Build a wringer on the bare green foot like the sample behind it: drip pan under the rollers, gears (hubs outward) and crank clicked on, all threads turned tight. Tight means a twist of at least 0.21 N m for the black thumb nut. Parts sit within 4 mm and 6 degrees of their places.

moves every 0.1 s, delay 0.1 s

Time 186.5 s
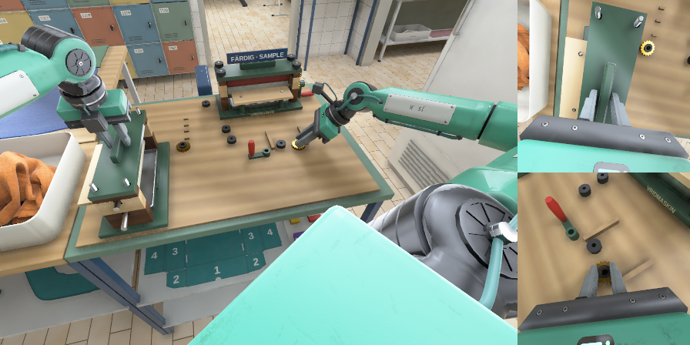C548 R529628399437577512519500598021e627567326 L419594361496598518597500523025e385544265 E456547

R498483497 L499482498
R495467493500498498500e500503499 L495466496499500500500
R483463479500490492500 L478463487497500500500
R471472463499481485500 L460472478495500499500
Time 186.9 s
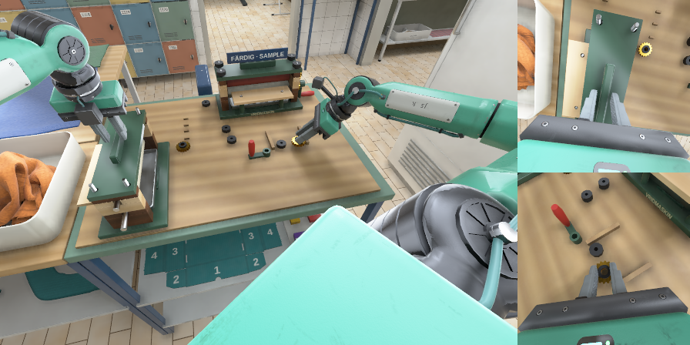C548 R529622398438577511518500598021e627567325 L418588360496598518597500522025e385541264 E456547

R461485453500476481500 L446481474494499498500e481493479
R457495451501474479500 L443487473494500498509e481494478
R458500451503474479500 L444490472494500499500e482497479
R460500451505473479500 L446489472494500499500e484498480
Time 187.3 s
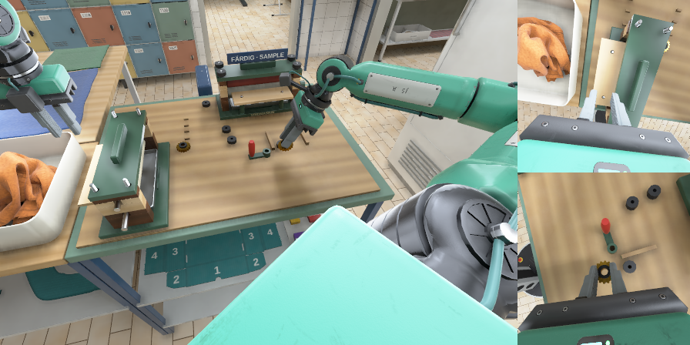C548 R514615382458590495487499599021e619562339 L399579351498599510597500523034e377537256 E456547

R460499452507474481500 L453490474494500499500e489498486
R459498453509474481500 L461492479495500499500e493498490
R459499454511474482500 L477496487
R458498455512473483500
